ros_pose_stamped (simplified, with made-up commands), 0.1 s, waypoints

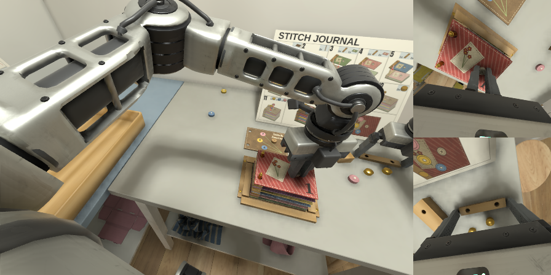R 625 -293 20, 17 2 -99, 10 -99 0, 110. L 411 -57 88, 0 0 -100, 48 -87 0, 14. Base. Head 25 46. Camera 113 34 438, 63 30 -72, 43 -90 0
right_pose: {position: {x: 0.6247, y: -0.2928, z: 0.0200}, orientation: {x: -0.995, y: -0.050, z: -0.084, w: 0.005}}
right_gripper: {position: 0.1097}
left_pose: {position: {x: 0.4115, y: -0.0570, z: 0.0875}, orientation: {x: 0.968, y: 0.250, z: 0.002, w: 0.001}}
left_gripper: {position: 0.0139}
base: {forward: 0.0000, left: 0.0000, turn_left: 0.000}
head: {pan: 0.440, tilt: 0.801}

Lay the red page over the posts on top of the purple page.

right_pose: {position: {x: 0.6256, y: -0.2929, z: 0.0169}, orientation: {x: -0.995, y: -0.055, z: -0.085, w: 0.005}}
left_pose: {position: {x: 0.4115, y: -0.0569, z: 0.0863}, orientation: {x: 0.968, y: 0.250, z: 0.001, w: 0.000}}
left_gripper: {position: 0.0003}
base: {forward: 0.0000, left: -0.0001, turn_left: 0.000}
head: {pan: 0.427, tilt: 0.797}
